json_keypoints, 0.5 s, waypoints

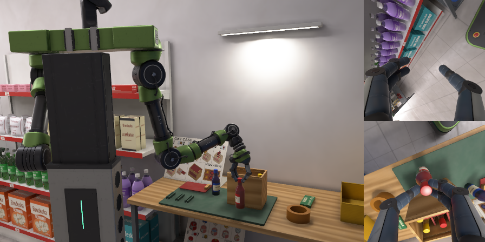R 244 -624 955, 2 4 -100, 61 79 5, 14, tips 0 -15 145, 12 16 146, -12 16 147. L 256 246 968, 54 8 -84, -83 -12 -55, 59, tips 0 39 145, 12 -38 146, -12 -38 146. Base. Camera -1181 -481 1487, 98 10 -16, 9 -100 -3
{"right": {"points": [241.0, -629.3, 1075.3, 233.4, -637.4, 954.6, 254.3, -610.5, 956.3], "thumb": [0.0, -15.1, 144.7], "index": [11.5, 16.0, 146.3], "middle": [-11.5, 16.1, 147.0]}, "left": {"points": [191.2, 236.2, 1068.7, 223.1, 241.4, 946.5, 288.8, 251.2, 989.7], "thumb": [0.0, 38.8, 145.3], "index": [11.5, -37.6, 146.4], "middle": [-11.5, -37.6, 146.4]}, "base": [0.0, 0.0, 0.000]}

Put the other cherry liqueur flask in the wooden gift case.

{"right": {"points": [258.7, -635.7, 1212.0, 255.6, -638.8, 1091.6, 267.2, -622.4, 1092.6], "thumb": [0.0, -1.1, 138.7], "index": [11.5, 4.9, 142.3], "middle": [-11.5, 3.1, 142.0]}, "left": {"points": [191.3, 236.5, 1068.6, 222.9, 241.5, 946.3, 289.0, 251.4, 989.7], "thumb": [0.0, 38.7, 145.1], "index": [11.5, -37.9, 146.4], "middle": [-11.5, -37.9, 146.4]}}
